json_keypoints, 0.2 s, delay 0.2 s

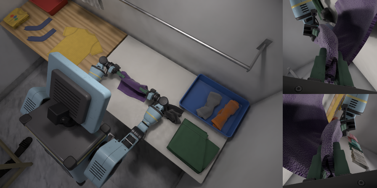R 546 -53 103, -2 99 -17, -64 12 76, 13. L 546 130 103, 2 -98 -18, 64 15 -75, 14. Base. Camera 202 -385 1267, 25 25 -94, 61 -79 -5
{"right": {"points": [548.3, -170.8, 122.8, 557.0, -54.5, 90.1, 535.7, -50.6, 115.2]}, "left": {"points": [542.9, 247.7, 124.2, 556.5, 132.2, 90.0, 534.8, 127.1, 115.2]}, "base": [0.0, 0.0, 0.000]}

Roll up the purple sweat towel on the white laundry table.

{"right": {"points": [545.5, -172.4, 124.7, 556.7, -55.1, 97.6, 529.0, -53.8, 108.1]}, "left": {"points": [541.1, 249.7, 125.7, 555.8, 133.1, 97.5, 528.1, 130.8, 108.0]}, "base": [0.0, -0.1, 0.000]}
